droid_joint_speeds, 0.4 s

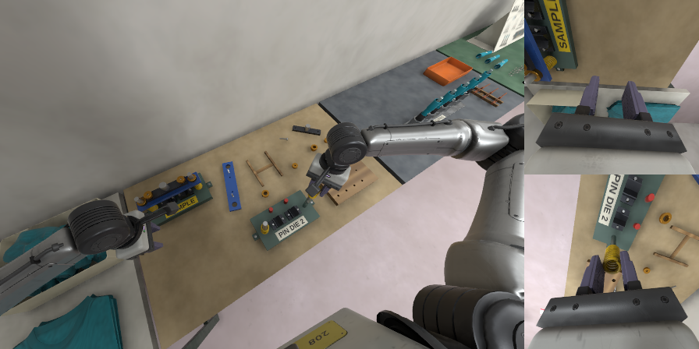R joints 90 70 -99 134 95 -77 -64, 342 -266 213, -13 18 -97, 80 59 1, 28. L joints 76 55 -85 128 80 -90 -17, 400 220 195, 0 0 -100, -100 0 0, 38. Torso joints 370. Base. Head -24 62. Camera 218 -26 700, 42 -19 -89, -41 -91 0

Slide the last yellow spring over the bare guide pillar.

[0.02, 0.01, 0.02, 0.00, 0.04, -0.03, -0.01, 1.00, 0.00, 0.00, 0.00, 0.00, 0.00, 0.00, 0.00, 0.59, 0.000, 0.000, 0.000, 0.000, 0.00, 0.00]
